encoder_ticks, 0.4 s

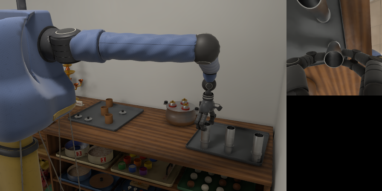R joints 101 78 -123 94 -68 0 -58, 613 -722 129, 1 0 -100, -96 29 -1, 40, tips 0 -34 159, 15 28 159, -15 28 159. Torso joints 819. Base. Camera -838 -1066 823, 84 43 -32, 46 -89 -1
3196,2939,653,3115,1279,2053,1386,40,0,-34,159,15,28,159,-15,28,159,819,0,0,2048

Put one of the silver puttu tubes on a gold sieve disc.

3207,2944,662,3120,1260,2053,1386,25,0,-28,157,15,23,158,-15,23,158,819,0,0,2048
